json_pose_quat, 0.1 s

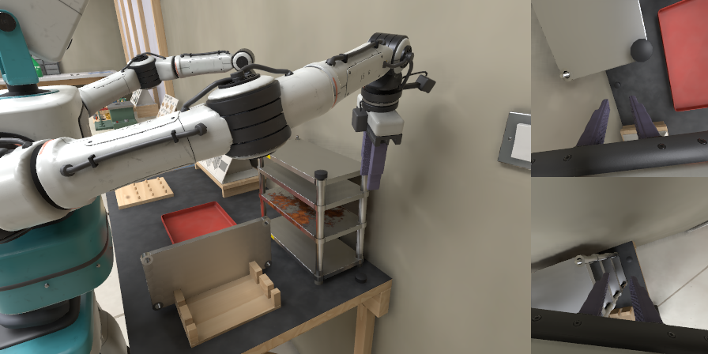R 664 -205 309, 15 21 -97, -41 -88 -25, 40. L 634 246 291, 22 0 -98, -97 10 -22, 39. Base. Camera 192 -678 582, 39 84 -38, 89 -44 -5
{"right": {"position": [0.664, -0.205, 0.309], "rotation": [0.119, -0.967, 0.218, -0.052], "gripper": 0.040}, "left": {"position": [0.634, 0.246, 0.291], "rotation": [0.082, -0.666, 0.738, -0.073], "gripper": 0.039}, "base": [0.000, 0.000, 0.000]}

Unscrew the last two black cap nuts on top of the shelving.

{"right": {"position": [0.647, -0.191, 0.331], "rotation": [0.100, -0.912, 0.397, -0.019]}, "left": {"position": [0.619, 0.227, 0.318], "rotation": [0.072, -0.515, 0.853, -0.043]}}
